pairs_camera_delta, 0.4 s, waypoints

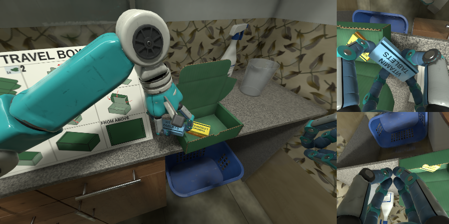R 243 59 204, 8 41 91, -69 -63 35, 7, tips 0 -10 123, 10 0 127, 0 10 123, -10 0 123. L 8 33 340, 23 67 70, -39 73 -57, 27, tips 0 26 123, 42 0 123, 0 -14 123, -38 0 123. Base. Head 12 42. Camera 357, 0 -74 -67

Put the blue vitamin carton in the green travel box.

R: position x=+0 y=+0 z=+0 grip=+1 thumb thumb_x=+0 thumb_y=-1 thumb_z=+0 index index_x=+0 index_y=+0 index_z=+0 middle middle_x=+0 middle_y=+0 middle_z=+0 ring ring_x=+0 ring_y=+0 ring_z=+0 | L: position x=+91 y=-24 z=+55 rotation rx=-2.3 ry=-8.1 rz=+8.5 grip=-15 thumb thumb_x=+0 thumb_y=-12 thumb_z=-4 index index_x=-18 index_y=+1 index_z=-4 middle middle_x=+0 middle_y=+12 middle_z=-6 ring ring_x=+17 ring_y=+0 ring_z=-4 | base forward=+0 left=+0 turn_left=+0.0
